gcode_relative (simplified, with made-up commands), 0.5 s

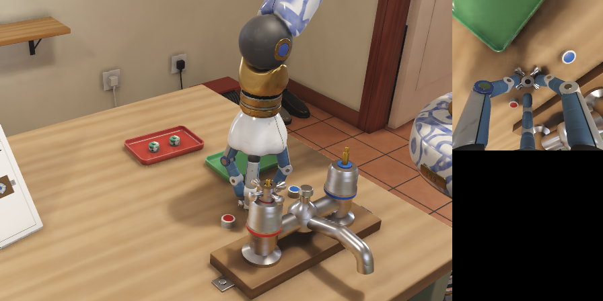R 544 -33 24, 0 0 -100, -39 92 0, 32, tips 0 -24 147, 20 12 147, -21 12 146. Camera 970 633 556, -42 -76 -50, -88 47 4

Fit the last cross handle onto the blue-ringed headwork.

G91 G1 X0.3 Y0.3 Z-6.2 A0.0 B0.1 C0.5 S21.6
M100 (thumb) 0.0 0.3 0.3
M100 (index) -0.5 -0.5 -0.8
M100 (middle) 4.8 -2.5 0.1
